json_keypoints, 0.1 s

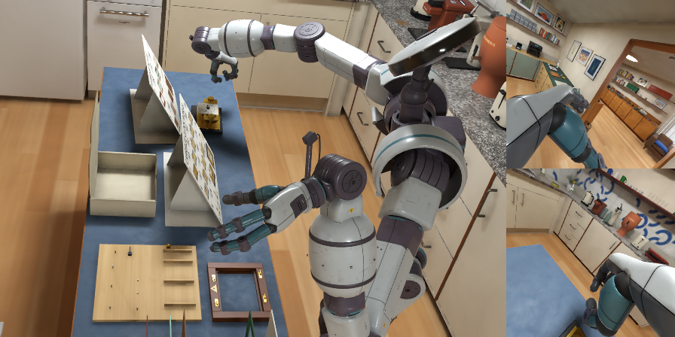R 649 -787 137, -6 -4 -100, -79 -60 7, 6, tips 24 40 134, 27 77 135, 9 54 93. L 470 632 611, 90 3 -44, -2 -99 -12, 119, tips 21 14 152, 30 -130 154, 6 -130 154. Base. Camera 416 1550 1396, 2 -81 -58, -98 -13 15
{"right": {"points": [656.3, -783.1, 256.7, 659.2, -779.6, 136.1, 638.8, -795.1, 137.9], "thumb": [24.2, 39.6, 133.6], "index": [26.6, 76.8, 135.4], "middle": [8.9, 54.5, 92.7]}, "left": {"points": [362.5, 627.4, 663.5, 469.1, 562.6, 602.9, 471.6, 700.6, 618.9], "thumb": [21.4, 13.5, 151.9], "index": [29.9, -129.6, 153.6], "middle": [5.7, -130.1, 154.5]}, "base": [0.0, 0.0, 0.000]}

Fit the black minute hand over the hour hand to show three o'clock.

{"right": {"points": [656.2, -779.7, 259.0, 659.1, -776.6, 138.4, 638.6, -792.2, 140.3], "thumb": [24.1, 38.9, 133.6], "index": [26.3, 77.4, 135.4], "middle": [8.9, 54.5, 92.2]}, "left": {"points": [361.9, 631.8, 662.0, 468.4, 566.6, 601.7, 471.0, 704.7, 617.3]}, "base": [0.0, 0.1, 0.001]}
